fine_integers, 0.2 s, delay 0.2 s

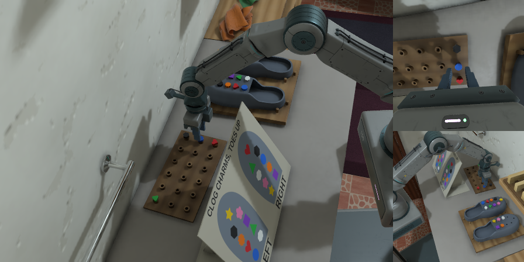R 664 -123 61, 0 0 -100, -34 -94 0, 32. Base. Camera 564 864 1272, 7 -63 -77, -100 -1 -8
66355,-12290,6089,-30927,5446,3,3170,0,0,0

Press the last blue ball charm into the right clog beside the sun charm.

66340,-12290,3753,-30927,5442,5,3170,-3,-1,2
